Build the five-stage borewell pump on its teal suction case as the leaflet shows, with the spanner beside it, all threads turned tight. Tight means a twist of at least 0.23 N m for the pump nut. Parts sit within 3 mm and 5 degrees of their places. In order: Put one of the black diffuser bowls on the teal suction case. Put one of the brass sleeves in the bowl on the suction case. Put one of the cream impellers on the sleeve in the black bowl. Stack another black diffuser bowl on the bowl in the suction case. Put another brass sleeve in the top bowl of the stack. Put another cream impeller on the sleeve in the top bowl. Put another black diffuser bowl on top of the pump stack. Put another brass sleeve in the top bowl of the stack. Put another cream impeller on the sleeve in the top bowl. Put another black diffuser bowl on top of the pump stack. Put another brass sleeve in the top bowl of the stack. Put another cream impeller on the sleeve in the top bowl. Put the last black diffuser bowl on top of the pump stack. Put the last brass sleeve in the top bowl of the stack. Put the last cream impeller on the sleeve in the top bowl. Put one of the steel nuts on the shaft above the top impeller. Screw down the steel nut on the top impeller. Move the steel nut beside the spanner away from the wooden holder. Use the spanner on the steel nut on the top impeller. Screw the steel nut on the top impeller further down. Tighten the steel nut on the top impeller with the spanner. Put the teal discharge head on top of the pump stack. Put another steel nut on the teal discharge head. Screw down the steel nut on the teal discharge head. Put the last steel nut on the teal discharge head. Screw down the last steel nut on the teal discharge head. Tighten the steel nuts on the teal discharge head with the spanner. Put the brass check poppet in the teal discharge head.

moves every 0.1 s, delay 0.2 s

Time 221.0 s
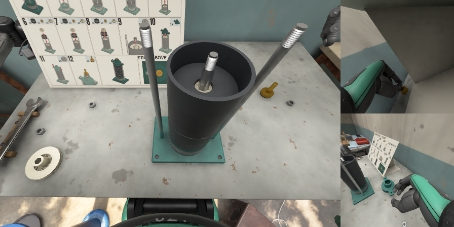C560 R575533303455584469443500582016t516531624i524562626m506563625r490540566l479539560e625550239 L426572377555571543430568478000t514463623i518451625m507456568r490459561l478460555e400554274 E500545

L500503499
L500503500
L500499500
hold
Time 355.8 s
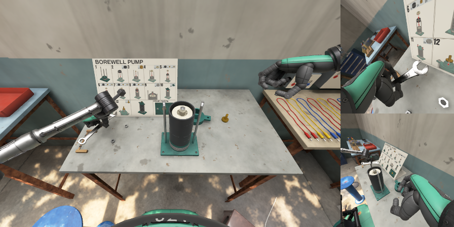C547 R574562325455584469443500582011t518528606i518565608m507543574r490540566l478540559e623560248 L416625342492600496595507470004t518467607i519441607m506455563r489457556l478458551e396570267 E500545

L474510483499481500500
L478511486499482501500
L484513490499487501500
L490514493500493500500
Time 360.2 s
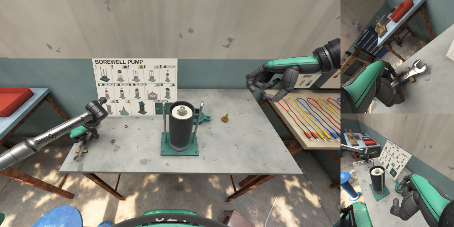C547 R560562321468592476441500581013t518528606i518567608m507543574r490540566l478540559e623559249 L403636334493600493600507503017t517475606i517431608m506457574r490460566l478461560e395573263 E500545

R445499491506499494500
R445502498506498493500
R446506506506498492500
R451513517507498491500
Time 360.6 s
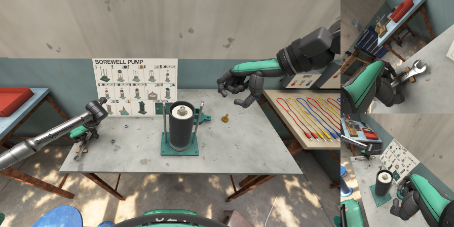C547 R541563317478596484439500580013t518528606i518567608m507543574r490540566l478540559e620560258 L403636334493600493600507503017t517475606i517431608m506457574r490460566l478461560e395573263 E500545

R457520525508498490500
R466523528509498491500
R474522525508499492500
R484518518505499495500
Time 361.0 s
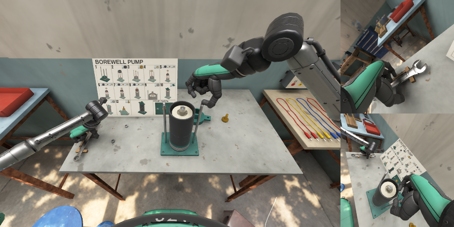C547 R521568323492599492437501578013t518528606i518567608m507543574r490540566l478540559e606564276 L403636334493600493600507503017t517475606i517431608m506457574r490460566l478461560e395573263 E500545

R492514510
R498510505501500499500
R500507501
hold
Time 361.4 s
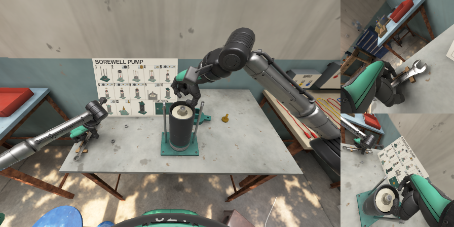C547 R513575331500600500435500576013t518528606i518567608m507543574r490540566l478540559e598566282 L403636334493600493600507503017t517475606i517431608m506457574r490460566l478461560e395573263 E500545

R501502500
hold
hold
hold
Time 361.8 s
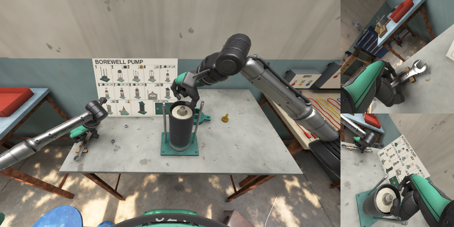C547 R513577332500600500436500576013t518528606i518567608m507543574r490540566l478540559e598566281 L403636334493600493600507503017t517475606i517431608m506457574r490460566l478461560e395573263 E500545

R500502495500500501500t500501500i500498500
R499505491t500504499i500496499m500500499r500500499l501500499
R499508490t500501500i500499500m499500500r500501500l501500500
R499509493m500500501r500500501
R500509496r500500501
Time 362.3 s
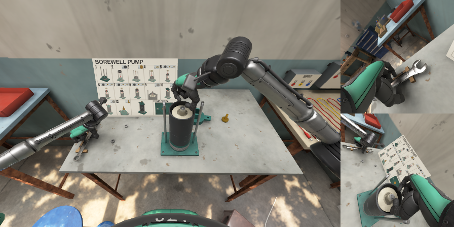C547 R513578330499600500436500577010t518529606i518565608m507543574r490540566l478540559e599567280 L403636334493600493600507503017t517475606i517431608m506457574r490460566l478461560e395573263 E500545

R500509499
R500506500
R500502500
hold
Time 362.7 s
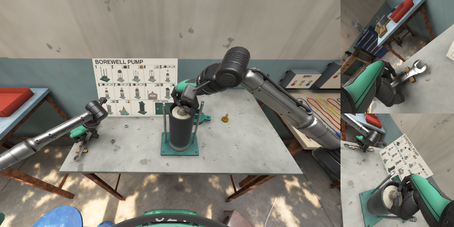C547 R513583328499600500436500576011t518529606i518565608m507543575r490540566l479540559e600569278 L403636334493600493600507503017t517475606i517431608m506457574r490460566l478461560e395573263 E500545

hold
Rt500503499i500497499m500500499r500500499
R499500499t500501500i500499500m499500500r499500500
R493500494t500502499i500498499m500500499r500500499
R489499490t500500501i500500501m500501500r500500501
R498499491
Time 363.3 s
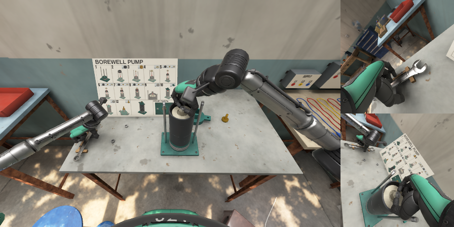C547 R513583328499600500436500577008t518530606i518564607m506543574r490540566l479540559e600569278 L403636334493600493600507503017t517475606i517431608m506457574r490460566l478461560e395573263 E500545

R511500497t500499501m500500501
R519500507
R517500514
R510500519i500498499r500500499 L501500500
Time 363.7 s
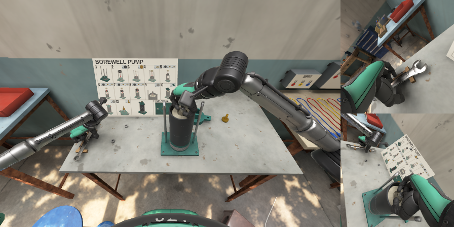C547 R513583325500600500436499577009t518530607i518564608m506544574r490540567l479540559e601569277 L403636334493600493600507503017t517475606i517431608m506457574r490460566l478461560e395573263 E500545

R501501517i500497499
R488501505i500498499
R482500494i499500500
R483499485
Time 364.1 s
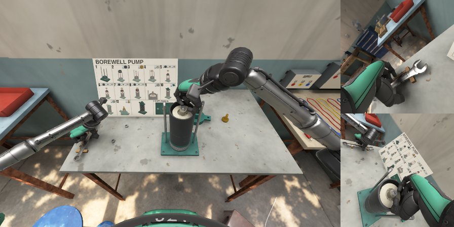C547 R515583331499600500436500576009t518530607i518564608m506543575r490540566l479540559e601568277 L403636334493600493600507503017t517475606i517431608m506457574r490460566l478461560e395573263 E500545

R488500480
R498500483t508502498
R512500494
R519500507t500500499
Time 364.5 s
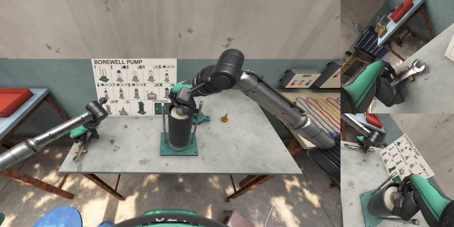C547 R510583327499600500435499576010t515529607i518564608m506543575r490540566l479540559e597570279 L403636334493600493600507503017t517475606i517431608m506457574r490460566l478461560e394573263 E500545

R517500515t499500500
R510500520
R503500519i500498500
R492500508i499499500
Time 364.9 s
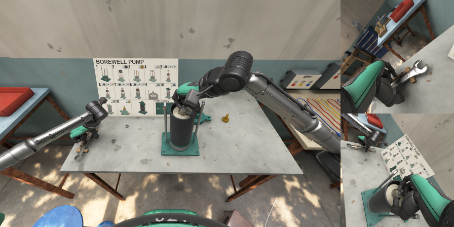C547 R515583327499600500435500576010t518530606i518566608m506543575r490540566l479540559e602569277 L403636334494600493600507503017t517475606i517431608m506457574r490460566l478461560e395573264 E500545

R483500495
R483499484i499500500
R489499480t504500500i500501500
R499500484t505501500
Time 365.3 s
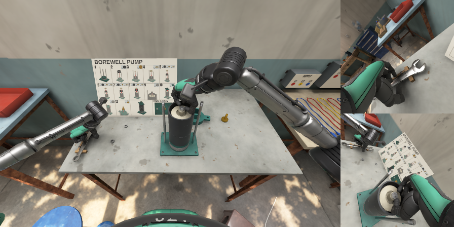C547 R512583330500600500436500577009t514529606i518564608m506543575r490540566l479540559e597569279 L403636334493599493600507503017t517475606i517431608m506457574r490460566l478461560e394573263 E500545

R512500495t502501500
R519500507
R517500515i500499500
R510501519
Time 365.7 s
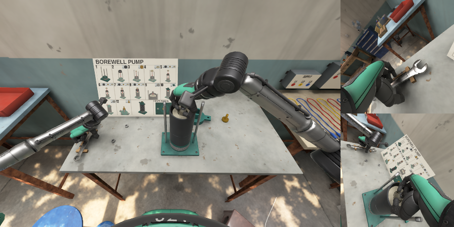C547 R513583325499600500435499576010t518530606i518566608m506543575r490540566l479540559e602569276 L403636334494600493600507503017t517475606i517431608m506457574r490460566l478461560e395573263 E500545

R498501514i500496499
R486499503
R480499493
R483499485t501500500
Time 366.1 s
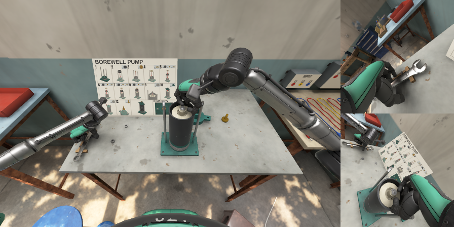C547 R514583331499600500436500576008t518530606i518564608m506543575r490540566l479540559e599569278 L403636334493600493600507503017t517475606i517431608m506457574r490460566l478461560e394573263 E500545

R489500480t505502499
R499501484t506503498
R512500495t503501499
R518500507t501500500
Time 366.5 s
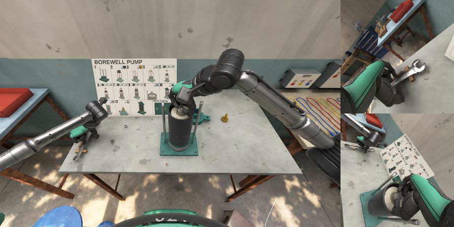C547 R510583326499600500435499576009t517529606i518564608m506543575r490540566l479540559e598570278 L403636334493600493600507503017t517475606i517431608m506457574r490460566l478461560e394573263 E500545

R517500515
R511501518
R499501514
R486499503
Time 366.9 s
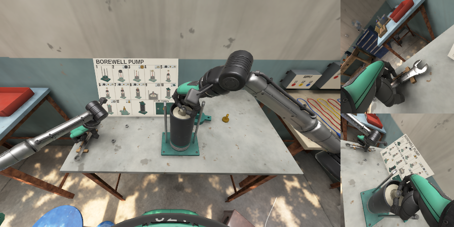C547 R515583328500600500435499576010t518530606i517566608m506543575r490540566l479540559e602569276 L403636334494600493600507503017t517475606i517431608m506457574r490460566l478461560e395573263 E500545

R480499493
R483499485
R489500481
R499501485t505502498
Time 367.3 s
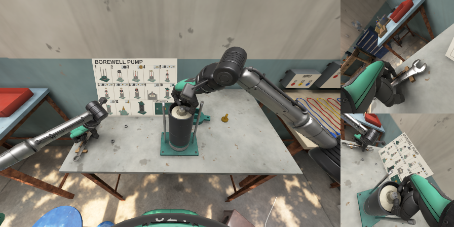C547 R512583330500600500436500577010t512528607i518564608m506543575r490540566l479540559e597570279 L403636334493600493600507503017t517475606i517431608m506457574r490460566l478461560e394573263 E500545

R512500495t502501499
R519500507t500501500
R517500515t500500501
R510500518
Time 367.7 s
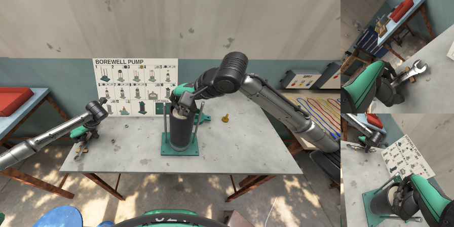C547 R513583325499600500435499576010t518530606i517566608m506543575r490540566l479540559e602570276 L403636334494600493600507503017t517475606i517431608m506457574r490460566l478461560e395573263 E500545

R498500513
R486500503
R480500494
R484499485
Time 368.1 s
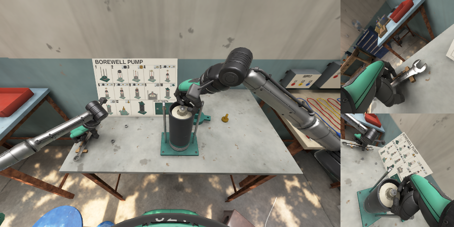C547 R515583331499600500436500576009t518530607i518564608m506543575r490540566l479540559e600569277 L403636334493600493600507503017t517475606i517431608m506457574r490460566l478461560e394573263 E500545

R489501482
R498501491t506502498
R508498505t502500499i500501500
R511492510t500499500
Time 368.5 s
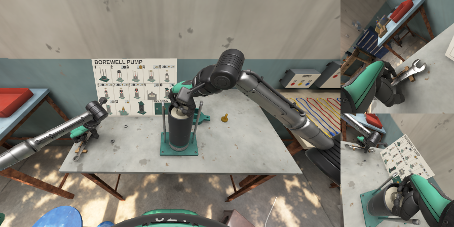C547 R510583326499600500435499576009t517529607i518564608m506543575r490540566l479540559e598570278 L403636334493600493600507503017t517475606i517431608m506457574r490460566l478461560e394573263 E500545

R507487508
R503487507
R500491508
R500495507
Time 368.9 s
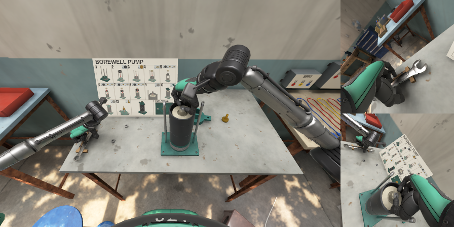C547 R513580329499600500436500576010t518529606i518565608m506543575r490540566l479540559e599569279 L403636334493600493600507503017t517475606i517431608m506457574r490460566l478461560e394573263 E500545

R500497505
R501498502
R501499501
hold
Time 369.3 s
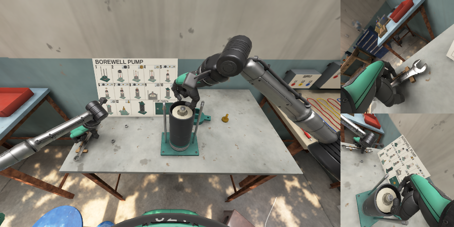C547 R513578332499600500436500577010t518529607i518565608m506543575r490540566l479540559e598568281 L403636334493600493600507503017t517475606i517431608m506457574r490460566l478461560e395573263 E500545

hold
hold
hold
R501491497 L500501499502501500500
R505482492498501502500 L500503498504501500500
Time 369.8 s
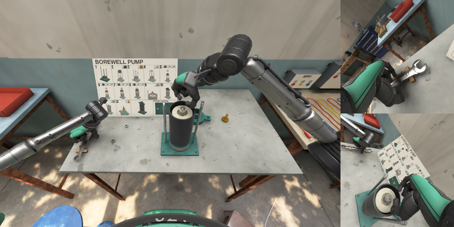C547 R514577332499600500436500576010t518529607i518565608m506543575r490540566l479540559e598567281 L403636334493600493600507503017t517475606i517431608m506457574r490460566l478461560e395573263 E500545

R512475481496501505500 L500505497505502500500
R521474471493502509500e524493483 L500504497505502500500
R533477467492502510500 L500502498
R542481470491502510500
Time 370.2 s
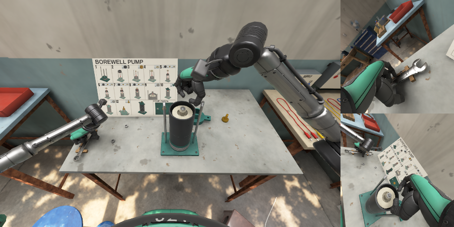C547 R518569325493600495437499578010t518529607i518565608m506543575r490540566l479540559e603565278 L403638333493600499600507501017t517475606i517431608m506457574r490460566l478461560e393572260 E500545

R550487477492501509500
R554492484493501508500
R557496492494501507500
R557498498494502507500e524483451
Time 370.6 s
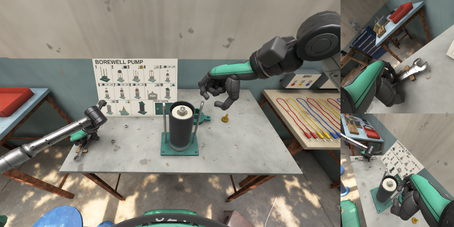C547 R533563316481597487439499579010t518529607i518565608m506543575r490540566l479540559e614563266 L403638333493600500600507501017t517475606i517431608m506457574r490460566l478461560e393572260 E500545

R558498507493502508500e514493463
R557499514492502509500
R553499521491501511500
R547500523491501511500
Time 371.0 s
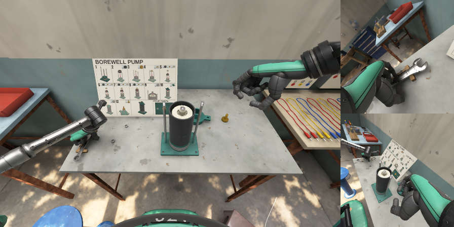C547 R556562316470593479441499581010t518529607i518565608m506543575r490540566l479540559e625557246 L403638333493600500600507501017t517475606i517431608m506457574r490460566l478461560e393572260 E500545

R537500521493501509500
R525500515495501506500
R512500508
R504500503499500501500
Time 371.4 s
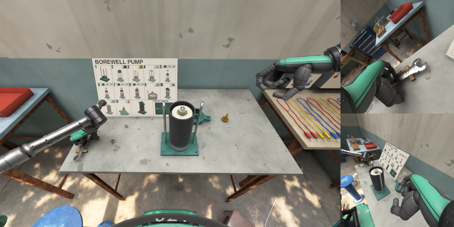C547 R572561324456585470442499582010t518529607i518565608m506543575r490540566l479540559e624559246 L403638333493600500600507501017t517475606i517431608m506457574r490460566l478461560e392572260 E500545

R500500500
hold
Lt500498501i500503500
Lt501492500i501508500
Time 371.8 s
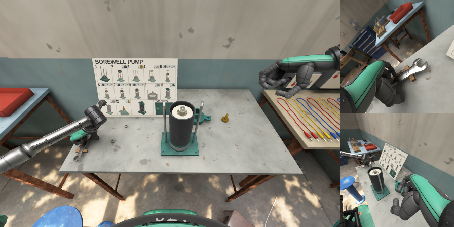C547 R574561325455584469442499582010t518529607i518565608m506543575r490540566l479540559e624559248 L403638333493600500600507501017t517475606i517431608m506457574r490460566l478461560e393572260 E500545

Lt500494500i500501499
Lt500497499i500502499m500500499r500500499l501500499
Lt500501500i500504500m499500500r500501500l501500500
Lt500500501i500504501r500500501
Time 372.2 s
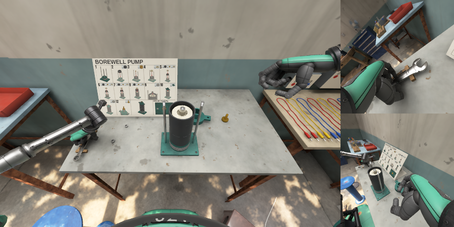C547 R574561325455584469442500582010t518529607i518565608m506543575r490540566l479540559e624559248 L403638333493600500600507501009t517469606i517434607m506457574r490460566l479461559e393572260 E500545

Lt500498500i500504500m500500501r500500501
Lt500496500i500499500
Lt500497500
Lt501499499i501504499m500499499r500500499
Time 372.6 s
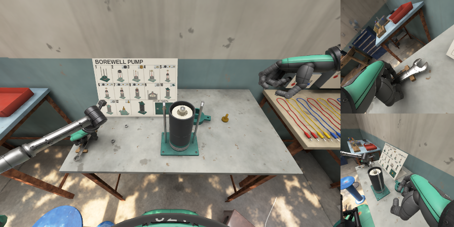C547 R574561325455584469442500582010t518529607i518565608m506543575r490540566l479540559e624559248 L403638333493600500600507501006t517468607i518438608m506457574r490460566l479461560e393572260 E500545

Lt500497498i501508497m500500497r500500497l500500498
Lt501495497i502510496m500500497
Lt500494497i501507497m500500497r500500497l501500497
Lt501492497i501507497m500500497r500500497
